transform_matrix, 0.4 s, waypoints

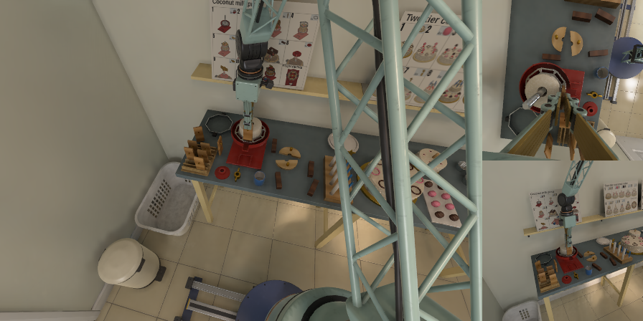R 711 346 209, 0 0 -100, -100 0 0, 9. Base. Camera 51 226 844, 58 13 -81, 22 -97 0
matrix: 0.002 -1.000 0.000 0.711 -1.000 -0.002 -0.001 0.346 0.001 0.000 -1.000 0.209; gripper: 0.009
base: 0.000 0.000 0.000

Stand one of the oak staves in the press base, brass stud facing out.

matrix: -0.007 -1.000 -0.001 0.711 -1.000 0.007 0.008 0.346 -0.008 0.001 -1.000 0.205; gripper: 0.000
base: 0.000 -0.001 0.000
